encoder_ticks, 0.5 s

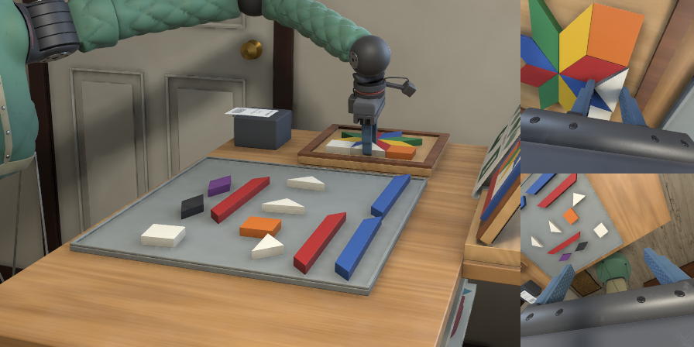R joints 120 30 -91 87 -65 105 -120, 774 -78 448, 0 0 -100, 0 -100 0, 110. L joints 112 68 -122 95 89 -87 45, 750 602 45, -7 19 -98, 32 -92 -21, 39. Torso joints 530. Camera 1659 -901 508, -60 74 -29, 77 63 0
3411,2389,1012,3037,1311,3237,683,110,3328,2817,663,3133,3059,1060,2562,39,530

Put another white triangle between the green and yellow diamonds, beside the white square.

3411,2389,1012,3037,1311,3237,683,110,3330,2818,666,3133,3060,1056,2556,54,530
